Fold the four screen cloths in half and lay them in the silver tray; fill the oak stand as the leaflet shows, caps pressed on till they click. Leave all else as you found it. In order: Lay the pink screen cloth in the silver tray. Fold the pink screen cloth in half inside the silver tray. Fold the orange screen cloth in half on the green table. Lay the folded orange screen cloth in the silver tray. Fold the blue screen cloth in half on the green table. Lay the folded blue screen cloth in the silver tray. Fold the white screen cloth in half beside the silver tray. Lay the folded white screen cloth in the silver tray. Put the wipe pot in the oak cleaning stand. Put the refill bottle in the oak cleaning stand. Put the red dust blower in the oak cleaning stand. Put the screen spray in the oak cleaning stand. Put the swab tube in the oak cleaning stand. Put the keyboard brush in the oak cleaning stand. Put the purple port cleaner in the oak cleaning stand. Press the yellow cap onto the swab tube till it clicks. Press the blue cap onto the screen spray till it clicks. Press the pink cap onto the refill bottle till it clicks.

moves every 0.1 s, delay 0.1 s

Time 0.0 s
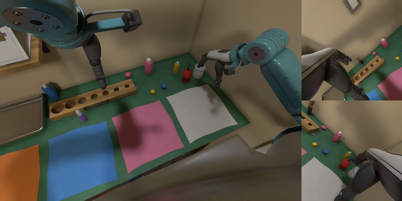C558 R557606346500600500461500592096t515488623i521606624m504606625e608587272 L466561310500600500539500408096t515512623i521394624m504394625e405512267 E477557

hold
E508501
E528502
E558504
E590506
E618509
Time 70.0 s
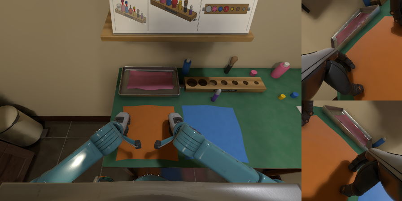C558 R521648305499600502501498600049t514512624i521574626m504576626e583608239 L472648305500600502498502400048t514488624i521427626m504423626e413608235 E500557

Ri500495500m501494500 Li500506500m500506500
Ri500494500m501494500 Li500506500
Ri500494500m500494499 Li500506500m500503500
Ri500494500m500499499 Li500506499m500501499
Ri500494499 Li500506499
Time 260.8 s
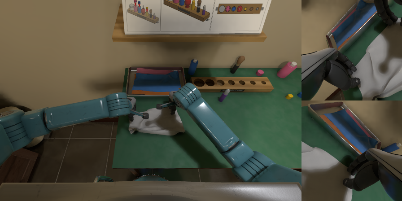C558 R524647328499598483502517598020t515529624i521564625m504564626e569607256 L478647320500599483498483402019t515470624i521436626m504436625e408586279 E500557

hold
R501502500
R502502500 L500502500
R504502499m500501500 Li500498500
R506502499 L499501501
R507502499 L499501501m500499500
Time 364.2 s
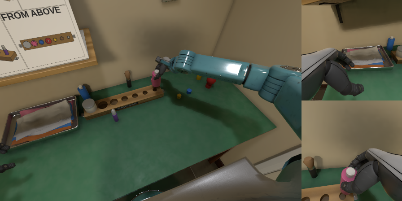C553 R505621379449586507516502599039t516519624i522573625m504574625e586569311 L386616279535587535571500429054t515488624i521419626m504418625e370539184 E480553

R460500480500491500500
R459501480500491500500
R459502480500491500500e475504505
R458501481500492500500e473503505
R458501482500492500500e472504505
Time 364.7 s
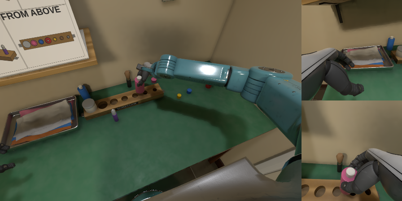C553 R483622368448586498500503600039t516519624i522573625m504574625e574572314 L386616279535587535571500429054t515488624i521419626m504418625e370539183 E480553

R459501483500492500500t500518496e471504504
R462500484500493500500e472503502
R464501485500495501500e472503501
R464502485500496501500
R465501486501496500500
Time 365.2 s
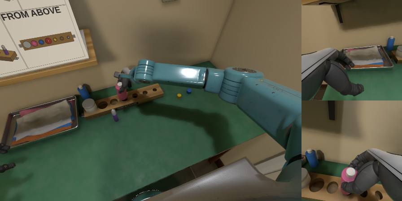C553 R462623359449585491487503599039t515519624i522573625m504574625e559574316 L386616279535587535571500429054t515488624i521419626m504418625e370539184 E480553

R466500487501496500500
R468501488500496500500
R473502490500497500500
R480502492
R487502495500499500500e488498499
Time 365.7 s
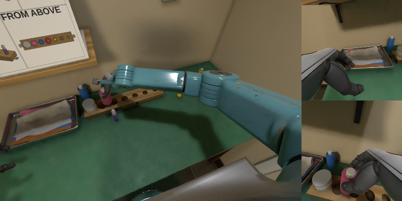C553 R444623353450586488480502598039t515519624i522573625m504574625e544576314 L386616279535587535571500429054t515488624i521419626m504418625e370539184 E480553

R492502497
R494502498
R495503498
R497503498
R498502499
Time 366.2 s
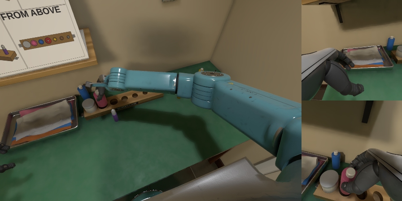C553 R440625351450586487479502598039t515519624i522573625m504574625e539575313 L386616279535587535571500429054t515488624i521419626m504418625e370539183 E480553

hold
Rt502518496
hold
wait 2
R500500499501500499500
R500501499
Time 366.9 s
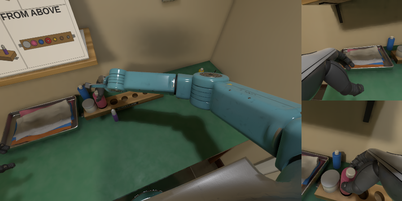C553 R439625350450586487479502598039t515519624i522573625m504574625e539576313 L386616279535587535571500429054t515488624i521419626m504418625e370539183 E480553

R500501499501500499500
R500502499
R500502499
R500502500
R500502500
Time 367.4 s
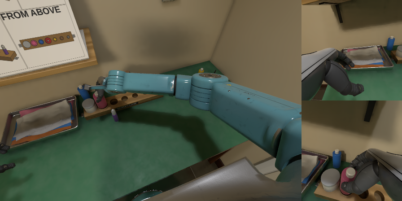C553 R439626350451586488479501598039t515519624i522573625m504574625e538576313 L386616279535587535571500429054t515488624i521419626m504418625e370539183 E480553

R500502500
R500503500
R500503500
R500504500
R500504500
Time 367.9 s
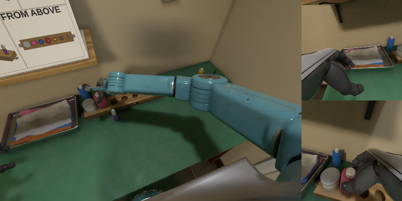C553 R439628350451586488479501598039t515519624i522573625m504574625e538577312 L386616279535587535571500429054t515488624i521419626m504418625e370539183 E480553

R500505500
R500505500
R500505500
R500504499
R500503499
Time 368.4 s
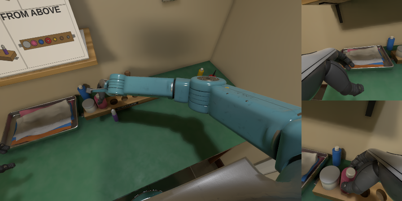C553 R439631350451586488479501598039t515519624i522573625m504574625e537578311 L386616279535587535571500429054t515488624i521419626m504418625e370539183 E480553

R500502500
hold
hold
R501500500
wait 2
R500500500t502513497i499491498m500495498
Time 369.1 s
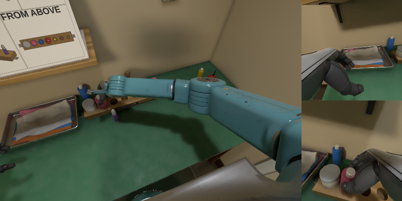C553 R439632350451586488479501598039t515519624i522573625m504574625e537578311 L386616279535587535571500429054t515488624i521419626m504418625e370539183 E480553

Rt501505500i500497500m500498500
Rt500499500i500501500m500501500
Ri500501500m500502500
Rt500499500i500502500m500502500
Rt500498500i500502500m500502500
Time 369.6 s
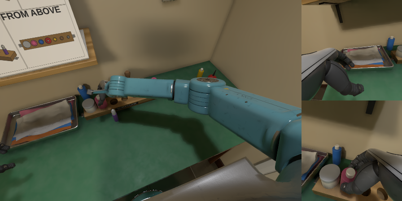C553 R439632350451586488479501598043t515517624i522574626m504576625e537579311 L386616279535587535571500429054t515488624i521419626m504418625e370539183 E480553

Rt500495500i500506500m500505500
Rt500494500i500507500m500506500
Rt500496500
hold
hold
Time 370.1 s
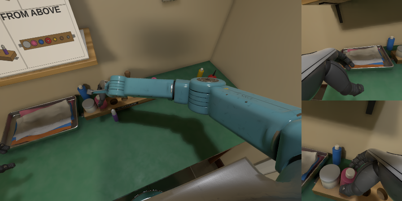C553 R439632350451586488479501598056t515511624i522582626m504582625e537578311 L386616279535587535571500429054t515488624i521419626m504418625e370539183 E480553

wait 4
R500498500
R501495500
R502491501
R504489501
R505487501
R506487501e508492506
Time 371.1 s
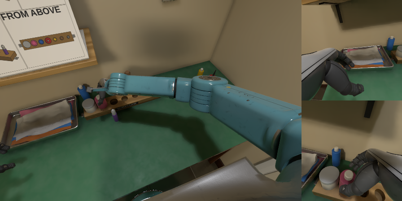C553 R440629350451586489479501598056t515511624i522582626m504582625e539577312 L386616279535587535571500429054t515488624i521419626m504418625e370539183 E480553

R506487502
R508489502
R511492502500501500500
R515494503t500499500i499501500m500501500
R520496504500502500500
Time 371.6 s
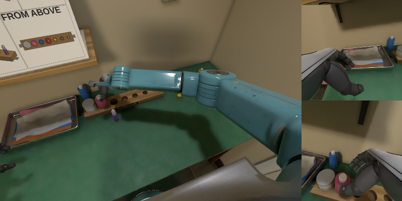C553 R444623351451586489480501598056t515511624i522582626m504582625e544575315 L386616279535587535571500429054t515488624i521419626m504418625e370539184 E480553

R526496504500504500500i500501500m500501500
R531496504500505501500
R534496505500505501500t500499500i500501500m500501500e532498502
R537497506500505500500
R539497506500506500500i500501500m500501500
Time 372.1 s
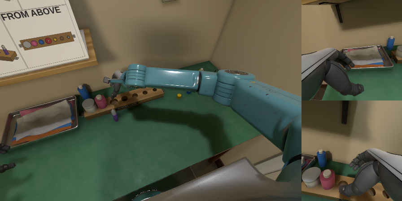C553 R459620354449586493487500599058t515510624i521583626m504583625e558575315 L386616279535587535571500429054t515488624i521419626m504418625e370539184 E480553

R539497506500506500500
R539496506500506500500
R540496505500506500500e533493494
R541496505500507500500t500499500e533491494
R543497505500507500500
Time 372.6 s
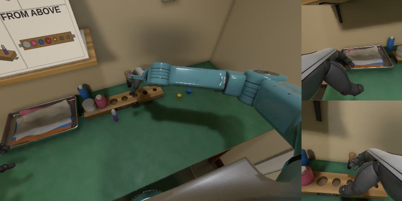C553 R480618357449586499498500600060t515510624i521584626m504584625e576573313 L386616279535587535571500429054t515488624i521419626m504418625e370539183 E480553

R545497505500507499500
R548495505499508499500
R550495505499508499500i500501500m500501500
R551496505500508499500e534483485
R551496506500509499500
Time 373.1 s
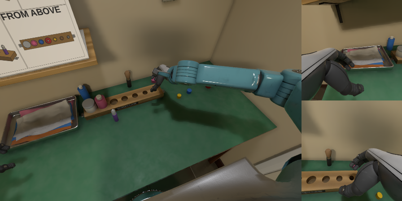C553 R505616360450586506512500599060t515509624i521584626m504584625e594568306 L386616279535587535571500429054t515488624i521419626m504418625e370539183 E480553

R551497506500509499500
R550497505499509499500
R549497505499508499500
R548498506500508499500
R545499506500508499500
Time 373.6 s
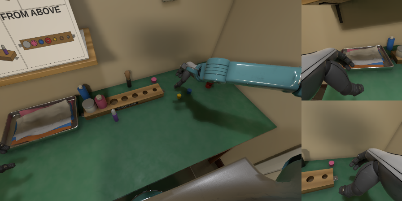C553 R532614363453587513528500596061t515509625i521585626m504585625e610559297 L386616279535587535571500429054t515488624i521419626m504418625e370539183 E480553

R543499506500508499500t500499500i500501500
R541500506500508499500
R541501506500508499500
R540502506500508500500
R540504506499508500500m500501500
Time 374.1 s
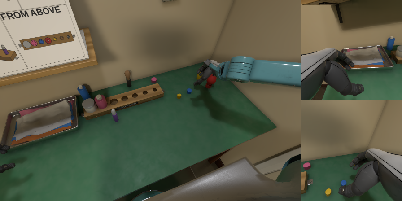C553 R555614366456588520542500591062t515508625i521585626m504585625e619550288 L386616279535587535571500429054t515488624i521419626m504418625e370539183 E480553

R539505506499508499500
R537505506500507499500
R534505506500506499500
R531506505500506499500t500499500i500501500
R526507505500504500500
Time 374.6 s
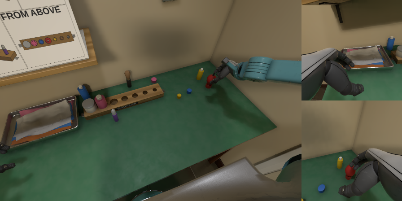C553 R576616369460588525554500584063t515508625i521585626m504586625e622545283 L386616279535587535571500429054t515488624i521419626m504418625e370539183 E480553

R521506506500503500500
R516507508
R511509510
R508510514
R506510517
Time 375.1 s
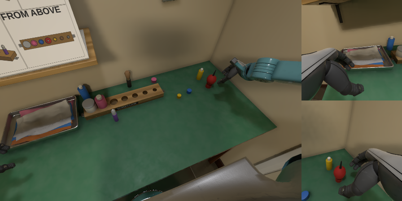C553 R586620373461588527558500582064t515508625i521586626m504586625e622546283 L386616279535587535571500429054t515488624i521419626m504418625e370539183 E480553

R504510518
R503509517
R501506513e493506510
R501504509
R501502505
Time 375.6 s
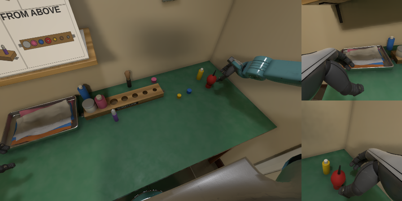C553 R588625382461588527557500582064t515508625i521586626m504586625e619551288 L386616279535587535571500429054t515488624i521419626m504418625e370539183 E480553

hold
hold
R497503502
R494505504
R492508505i500499500
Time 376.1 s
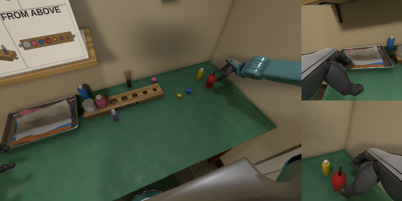C553 R588626384461588527558500582064t515508625i521586626m504586625e618552289 L386616279535587535571500429054t515488624i521419626m504418625e370539184 E480553

R492509506t500501500
R492510505t500504500i500498500m500499500
R493509505t500501500i500499500
R495509503
R497508502
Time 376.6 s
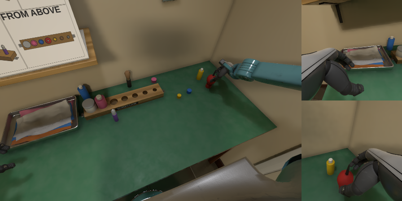C553 R584631386461588527558500582061t515510625i521585626m504585625e614557293 L386616279535587535571500429054t515488624i521419626m504418625e370539183 E480553

R498508502t500499500
R498508502
R497508501
R498507501
R499504501
